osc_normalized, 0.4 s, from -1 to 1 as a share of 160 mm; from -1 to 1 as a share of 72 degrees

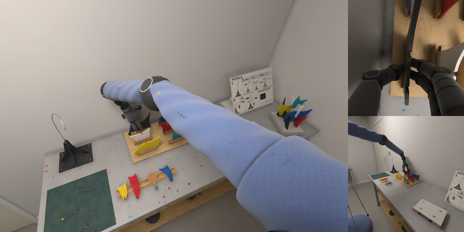R 973 9 71, 4 -25 -97, -99 -16 0, 0, tips 0 -10 176, 15 13 177, -15 12 177. Base. Head -15 43. Camera 140 -23 922, 70 -19 -69, -26 -97 0

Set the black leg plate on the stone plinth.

[-0.009, -0.003, 0.159, 0.000, 0.000, 0.000, 1.00, 0.000, 0.000, 0.000, 0.000, 0.000, 0.000, 0.000, 0.000, 0.000, 0.000, 0.000, 0.000, 0.000, 0.000]
